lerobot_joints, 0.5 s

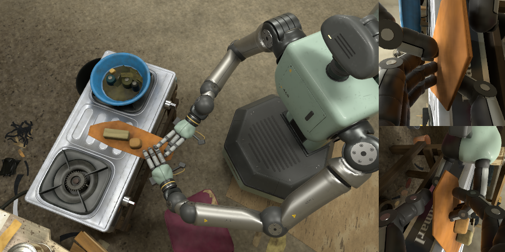R joints -1 30 -23 126 -12 -45 34, 567 -108 508, 82 36 -44, 40 18 90, 27, tips 0 -23 145, 23 102 130, 0 21 146, -23 102 130. L joints 54 15 -65 58 -38 34 34, 632 -137 503, 5 -99 -16, -1 16 -99, 0, tips 0 4 142, 23 -12 146, 0 -12 146, -23 -12 146. Torso joints 320. Camera 665 235 1703, -17 -32 -93, -91 42 2
{"right_j1.pos": -1.2, "right_j2.pos": 30.3, "right_j3.pos": -23.4, "right_j4.pos": 125.7, "right_j5.pos": -12.0, "right_j6.pos": -45.3, "right_j7.pos": 33.8, "right_grip.pos": 21, "right_thumb_x.pos": 0.0, "right_thumb_y.pos": -23.2, "right_thumb_z.pos": 144.6, "right_index_x.pos": 23.0, "right_index_y.pos": 101.5, "right_index_z.pos": 130.2, "right_middle_x.pos": 0.0, "right_middle_y.pos": 21.5, "right_middle_z.pos": 146.3, "right_ring_x.pos": -23.0, "right_ring_y.pos": 101.6, "right_ring_z.pos": 130.2, "left_j1.pos": 53.7, "left_j2.pos": 15.3, "left_j3.pos": -64.7, "left_j4.pos": 58.2, "left_j5.pos": -37.8, "left_j6.pos": 34.1, "left_j7.pos": 33.6, "left_grip.pos": 0, "left_thumb_x.pos": 0.0, "left_thumb_y.pos": 3.8, "left_thumb_z.pos": 142.3, "left_index_x.pos": 23.0, "left_index_y.pos": -11.8, "left_index_z.pos": 146.0, "left_middle_x.pos": 0.0, "left_middle_y.pos": -11.8, "left_middle_z.pos": 145.9, "left_ring_x.pos": -23.0, "left_ring_y.pos": -11.9, "left_ring_z.pos": 145.9, "t1.pos": 319.6}

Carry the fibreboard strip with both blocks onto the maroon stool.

{"right_j1.pos": 0.3, "right_j2.pos": 29.4, "right_j3.pos": -23.9, "right_j4.pos": 124.6, "right_j5.pos": -12.5, "right_j6.pos": -45.7, "right_j7.pos": 33.8, "right_grip.pos": 15, "right_thumb_x.pos": 0.0, "right_thumb_y.pos": -19.2, "right_thumb_z.pos": 144.6, "right_index_x.pos": 23.0, "right_index_y.pos": 102.7, "right_index_z.pos": 129.0, "right_middle_x.pos": 0.0, "right_middle_y.pos": 17.5, "right_middle_z.pos": 146.3, "right_ring_x.pos": -23.0, "right_ring_y.pos": 103.2, "right_ring_z.pos": 129.4, "left_j1.pos": 53.8, "left_j2.pos": 15.4, "left_j3.pos": -64.8, "left_j4.pos": 58.2, "left_j5.pos": -37.9, "left_j6.pos": 33.9, "left_j7.pos": 33.6, "left_grip.pos": 0, "left_thumb_x.pos": 0.0, "left_thumb_y.pos": -16.9, "left_thumb_z.pos": 128.7, "left_index_x.pos": 23.0, "left_index_y.pos": 1.0, "left_index_z.pos": 140.5, "left_middle_x.pos": 0.0, "left_middle_y.pos": 0.9, "left_middle_z.pos": 140.4, "left_ring_x.pos": -23.0, "left_ring_y.pos": 0.9, "left_ring_z.pos": 140.4, "t1.pos": 319.5}
